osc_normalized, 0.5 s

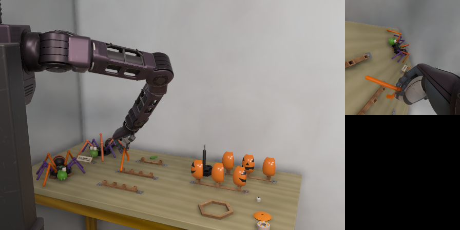R 469 -293 132, 43 -15 -89, 34 94 1, 6, tips 12 27 104, 20 46 105, 6 45 105, -8 35 48, -19 34 43. Base. Camera -887 -440 611, 97 -4 -24, -4 -100 0

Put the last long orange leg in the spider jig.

[0.009, 0.474, 0.236, -0.005, 0.024, 0.556, 1.00, 0.005, 0.015, -0.005, -0.001, -0.006, -0.004, -0.001, -0.006, -0.001, 0.000, 0.008, -0.008, 0.000, 0.000, 0.000, 0.000, 0.000, 0.000]
